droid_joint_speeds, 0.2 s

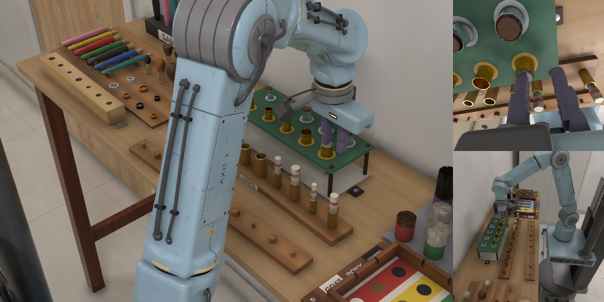R joints -18 17 -1 105 -18 68 -1, 489 133 109, 0 0 -100, 0 -100 0, 23. Torso joints 404. Base. Camera -193 -477 765, 48 64 -60, 78 -63 -5

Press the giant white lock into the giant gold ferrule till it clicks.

[-0.02, -0.11, 0.01, -0.09, -0.08, 0.23, -0.05, 0.67, -0.001, 0.000, 0.000, 0.00]
